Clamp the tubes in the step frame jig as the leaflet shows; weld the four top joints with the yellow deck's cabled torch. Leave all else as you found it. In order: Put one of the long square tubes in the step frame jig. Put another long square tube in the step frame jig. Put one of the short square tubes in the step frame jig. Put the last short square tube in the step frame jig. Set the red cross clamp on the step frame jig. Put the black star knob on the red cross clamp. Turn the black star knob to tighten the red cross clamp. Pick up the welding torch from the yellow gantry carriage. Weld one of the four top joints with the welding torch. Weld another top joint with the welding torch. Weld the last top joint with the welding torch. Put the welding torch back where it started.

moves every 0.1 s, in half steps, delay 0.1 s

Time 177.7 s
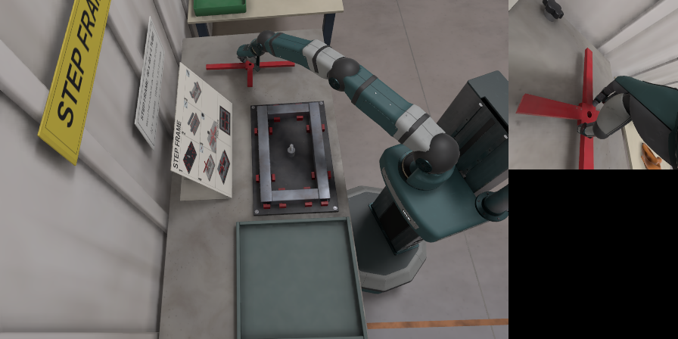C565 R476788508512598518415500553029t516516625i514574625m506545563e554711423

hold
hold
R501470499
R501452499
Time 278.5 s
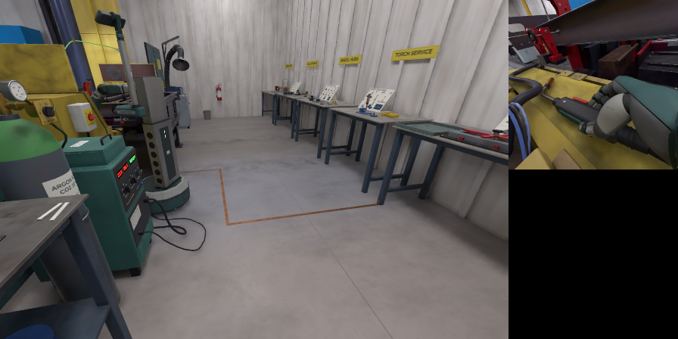C525 R041632785434563459450503586035t515519624i520571625m503568625e148533770

hold
hold
hold
hold
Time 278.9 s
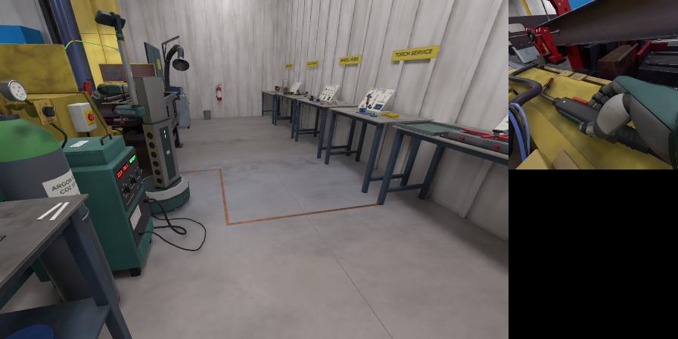C525 R041631786434563459450503586035t515519624i520571625m503568625e148533770

hold
hold
Rt502527493m501493498
R498496497
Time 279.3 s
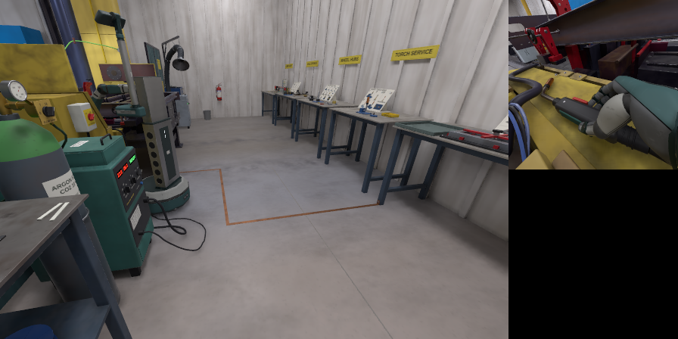C525 R041631786434563459450503586035t515519624i520571625m504568625e148533770

R498498497497502502500
R497502499492504503500
R497506499491506504500
R497506499492504503500
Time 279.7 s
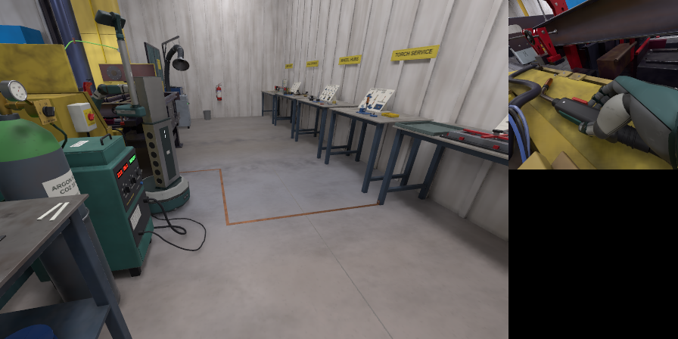C525 R041632786431560458452506588035t514519624i521570625m504568625e148535770

R496504498494502502500
R496504498
hold
hold
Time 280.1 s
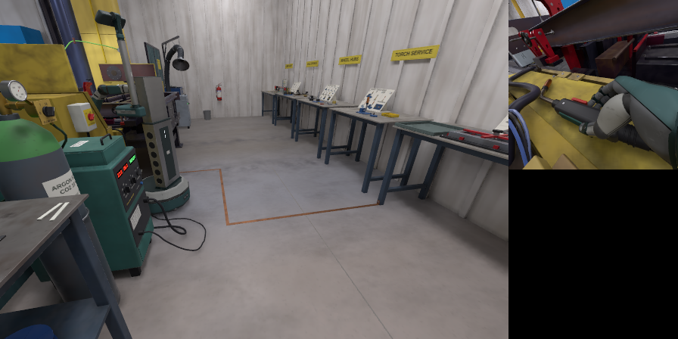C525 R041632786431559458453507588035t513519624i521569625m504568624e148535770

R500496500500500500500
hold
hold
R499498498t504528492
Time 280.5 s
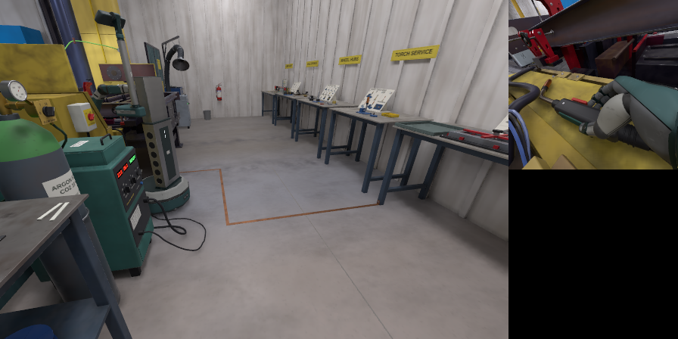C525 R041632786431559458453507588035t513519624i521570625m504568625e148534771

R503496501
hold
R500496500
hold
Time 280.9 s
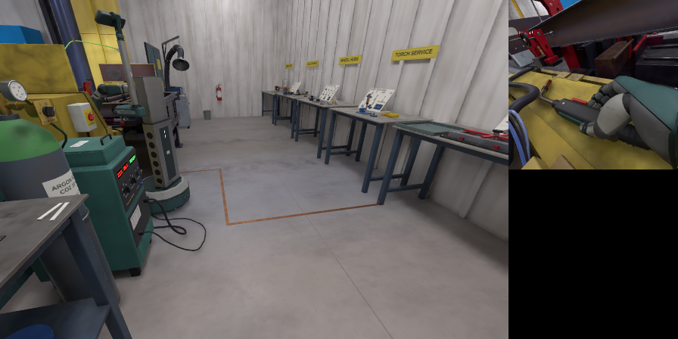C525 R041632787431559458453507588035t514519624i521570625m504568625e148534771

hold
R495506496t502514497i500491498m500496499
R493510493t499500500i500499500m500499500
Rt500498500i500502500m500502500
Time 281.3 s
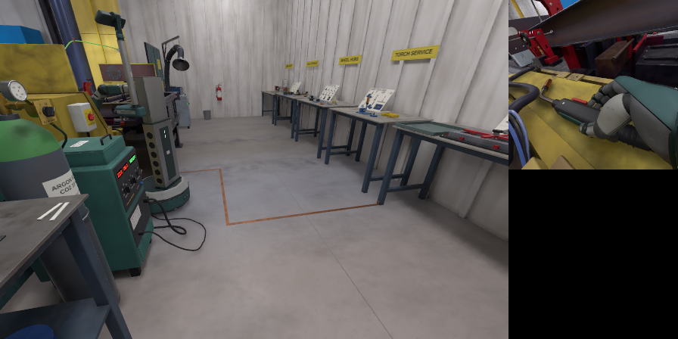C525 R041632786431559458453507588037t513517624i521569625m504568625e148535771

Rt501498500i500505500m500505500
Rt502495500i500509500m500510500
Rt502496500m500509500
R500502500t501499500
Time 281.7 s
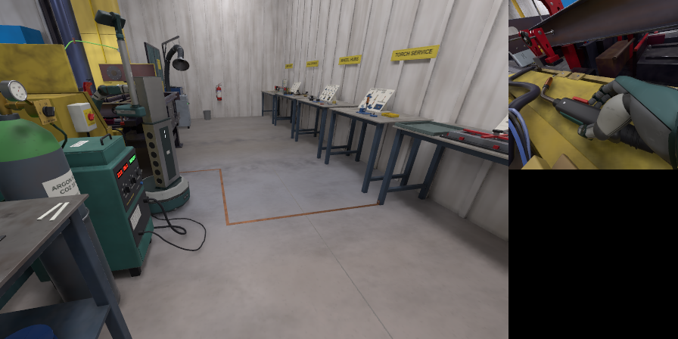C525 R040633786431559458453507588052t514512624i521578625m504578625e148536770

Rt501502500
hold
hold
R500500500501500497500t500505500i500496500m500496500
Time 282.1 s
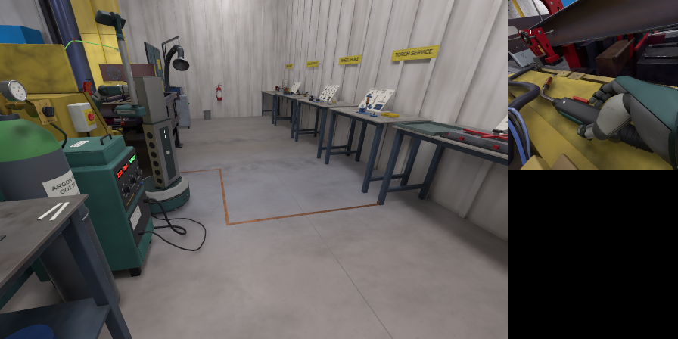C525 R040633786431559458453507588050t515514624i521579625m504579625e148536770

R499502498501498494500
R501504497501498494500t500501500i501500500m500501500
R501504497501498494500t500507499i500497499m500499500
Rt501515498i500491499m500496500
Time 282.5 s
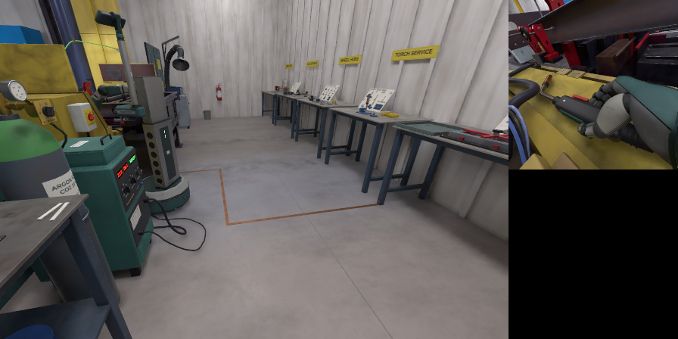C525 R040634785433561458452508587044t515518624i521576625m504577625e148536770

Rt502522496i500486498m500493499
R497502499t501515497i500491499m500496499
R494502499t500509499i500494499m500499500
Rt500506499i500496499m500501500
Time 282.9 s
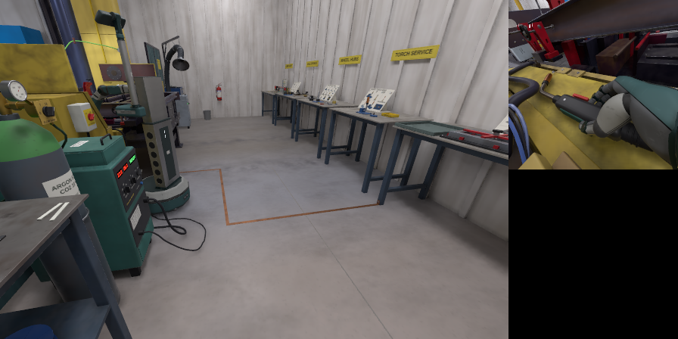C525 R040634785434562458452509587038t515521624i521573625m504573624e148536770

Rt500504500i500497500m500501501
Rt500503500i500498500m500502501
Rt500502500i500499500
Rt500505499i500497499
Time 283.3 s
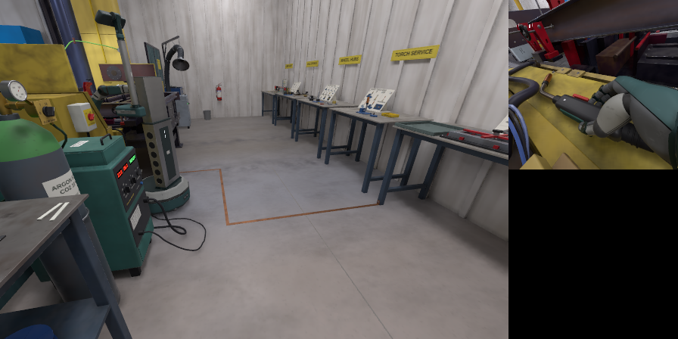C525 R040634785434562458452509587039t515519624i521574625m504574625e148536770

R497500499t501514497i499492499m500498500
R499500503t502525494i499485497m500495499
Rt503530491i499482496m500493498
R500500500i500482495
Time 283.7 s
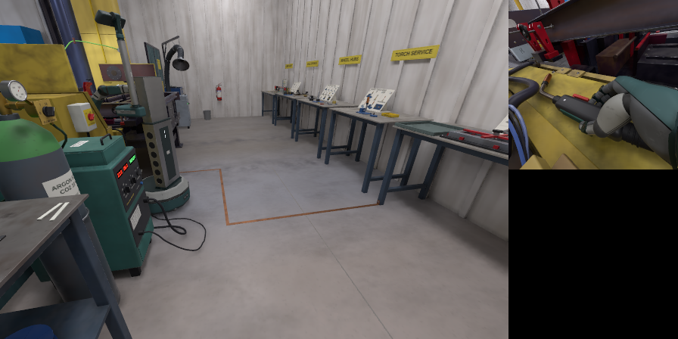C525 R040634786434562458452509587036t515522624i521573625m505573625e148536770

Rt503530491i500480495m500492498
hold
Rt502527492i499482495m500493498
Rt503530491i499480495m500492498
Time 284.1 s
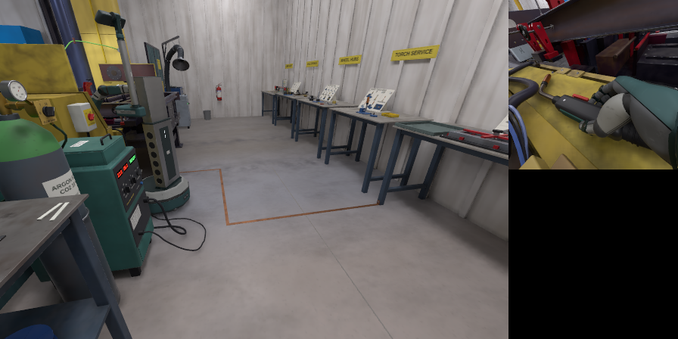C525 R040634786434562458452509587036t515522624i521572625m505572625e148536770

R499496498
R499492498
R499490498497502499500t502523494i499484497m500495499
R498490497494502499500t503524493i500483496m500494498
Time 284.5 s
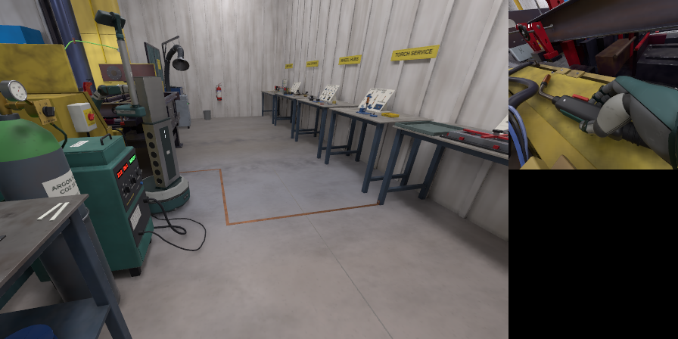C525 R040633786434562458453510588036t514522624i520573626m504573625e148535770

R499488496491506497500t503527492i500481495m500493498
R499486496487508494500t504530491i500479494m500491498
R499480496485510495500
R501478494482510495500m500491497
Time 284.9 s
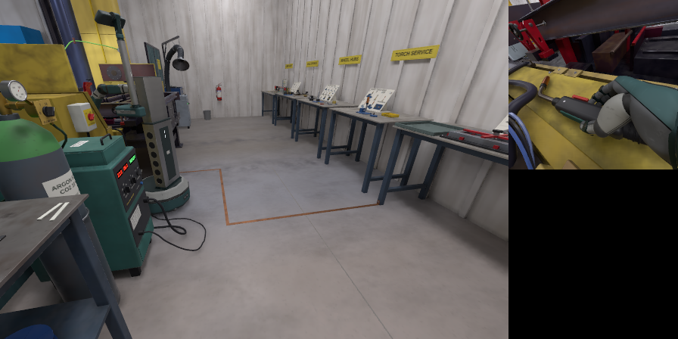C525 R040631786433560455459520589036t513523624i521573626m504573626e148532770

R504474492482512495500
R506474491482512495500
R506472491483512497500
R508472490483512497500
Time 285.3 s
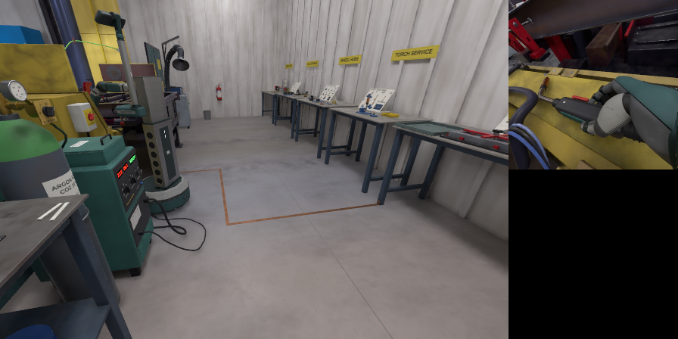C525 R041627785432557454467532589035t513523624i521573626m504573625e149527769

R508470490483510497500t507529491
R509466492486510497500
R510466493489508498500
R510466493490508499500
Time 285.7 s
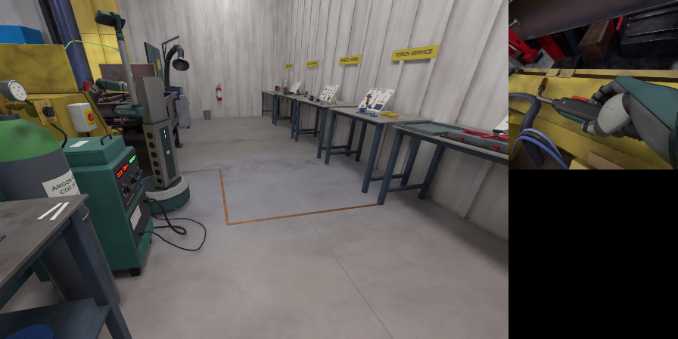C525 R043621783430554454474541587035t513523624i521573626m504573625e150520769

R510466493494506502500
R511466495495504503500
R511466498498504504500t509528491
R511468498498502504500
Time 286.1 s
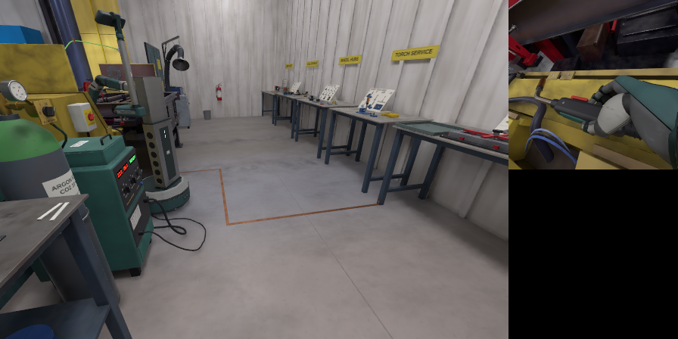C525 R045615782427551454476545586035t512523624i521573626m504574625e151513768

R507478500499502503500
hold
hold
hold
